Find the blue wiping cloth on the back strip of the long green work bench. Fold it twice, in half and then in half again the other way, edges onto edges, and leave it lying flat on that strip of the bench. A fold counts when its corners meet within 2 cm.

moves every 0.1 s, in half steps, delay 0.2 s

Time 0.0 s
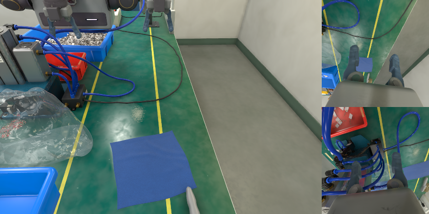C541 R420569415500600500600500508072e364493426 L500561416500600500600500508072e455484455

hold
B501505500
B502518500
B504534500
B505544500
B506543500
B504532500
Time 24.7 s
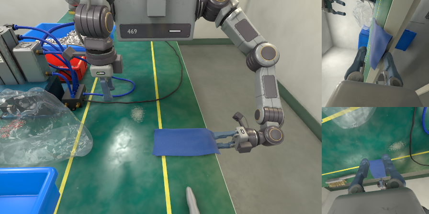C541 R468581353500600500493500600029e425508385 L546624348401507492507600500036e593579405

hold
hold
hold
hold
hold
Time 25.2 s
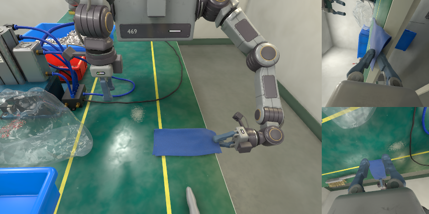C541 R468581353500600500493500600029e425508385 L546624348401507492507600500002e593579405

hold
hold
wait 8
L498492499501500489500
L495482497502500477500
L490468498505502460500
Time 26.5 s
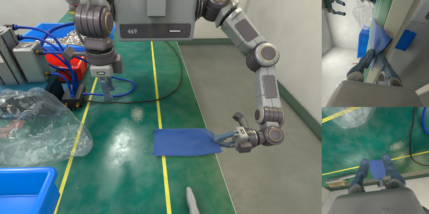C541 R468581353500600500493500600029e425508385 L546624348401507492507600500002e593579405

L489462499506502448500
L485458500508500440500
L481460502507500437500e522380486
L475460502505502436500e506392483
L469462501505504436500
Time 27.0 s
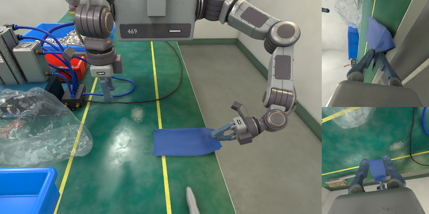C541 R468581352500600500493500600029e425508385 L543617347408538493538592503002e601561403

L463464499506504434500
L461466499506504434500
L459470499505504436500
L459474499505504436500
L455478497505502436500
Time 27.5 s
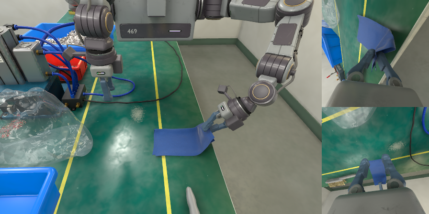C541 R468581352500600500493500600029e425508385 L536610347435576496575565505002e598540399

L449484496503502435500
L440492497502502437500
L431500497503504440500
L418512496503504446500
L408526495500506456500
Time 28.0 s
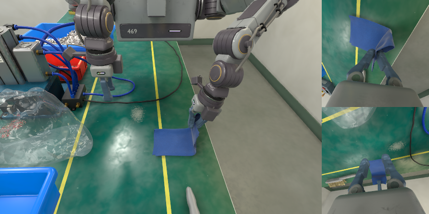C541 R468581352500600500493500600029e425508385 L526606347475597499597525504002e576525388

L405546496500506471500
L413560497
L435564499
L456556500500502500500
L478538501499502502500
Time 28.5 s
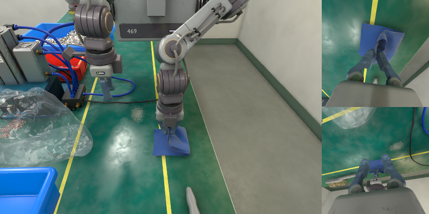C541 R468581353500600500493500600029e425508385 L508614346501600500600499501002e544527383

hold
hold
hold
hold
hold
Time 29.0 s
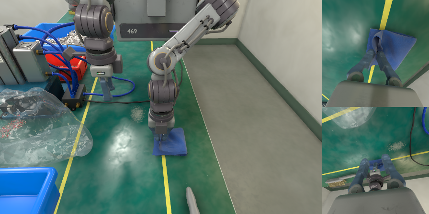C541 R468581353500600500493500600029e425508385 L504620346500600500600500500002e538533383

hold
hold
hold
hold
hold
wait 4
